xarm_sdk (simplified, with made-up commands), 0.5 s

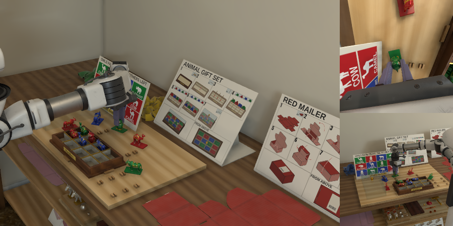R 814 239 59, 0 0 -100, -94 -33 0, 23. Base. Camera -77 -1132 913, 58 68 -44, 78 -62 5
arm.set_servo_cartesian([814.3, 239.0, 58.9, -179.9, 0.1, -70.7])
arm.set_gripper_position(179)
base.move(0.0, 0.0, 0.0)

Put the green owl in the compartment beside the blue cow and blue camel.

arm.set_servo_cartesian([813.2, 238.1, 120.9, -180.0, 0.1, -70.8])
arm.set_gripper_position(2)
